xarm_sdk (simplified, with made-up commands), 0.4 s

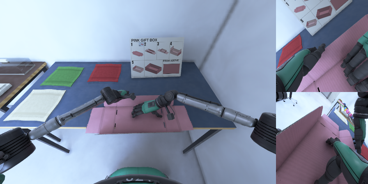R 421 -54 -2, 0 3 -100, 1 100 3, 96, tips 14 -37 106, 21 130 107, 5 131 107, -13 130 105, -31 125 84. L 504 82 29, -2 -10 -100, -99 13 1, 0, tips 64 -96 79, 23 -80 105, 5 -84 111, -13 -78 105, -32 -70 91. Base. Head 0 44. Camera 111 1 575, 67 0 -74, 0 -100 0
right.set_servo_cartesian([421.4, -53.8, -1.7, 178.5, 0.2, 179.5])
right.set_gripper_position(850)
right.move_thumb(14.4, -36.7, 105.8)
right.move_index(21.1, 129.7, 107.2)
right.move_middle(4.7, 131.2, 107.3)
right.move_ring(-12.7, 130.4, 104.8)
right.move_little(-31.2, 124.8, 83.7)
left.set_servo_cartesian([503.7, 82.3, 29.4, 179.5, -5.6, -97.4])
left.set_gripper_position(0)
left.move_thumb(63.9, -95.9, 79.5)
left.move_index(23.2, -80.2, 105.3)
left.move_middle(5.0, -84.2, 110.9)
left.move_ring(-13.4, -78.2, 105.3)
left.move_little(-32.3, -69.7, 91.1)
base.move(0.0, 0.0, 0.0)
head.move(0.0, 44.1)

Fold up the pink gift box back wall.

right.set_servo_cartesian([422.3, -56.0, -8.3, 178.6, -0.1, 179.7])
right.move_thumb(8.9, -32.3, 109.0)
right.move_index(20.6, 129.7, 107.3)
right.move_middle(1.7, 123.3, 111.3)
right.move_ring(-12.6, 130.5, 104.7)
right.move_little(-31.2, 125.1, 83.7)
left.set_servo_cartesian([487.6, 80.0, 36.9, 179.5, -4.4, -97.5])
left.move_thumb(64.7, -95.1, 80.0)
left.move_index(23.0, -80.6, 105.5)
left.move_middle(5.0, -84.4, 111.3)
left.move_ring(-13.6, -78.8, 106.1)
left.move_little(-30.7, -64.9, 89.7)
head.move(0.2, 44.0)
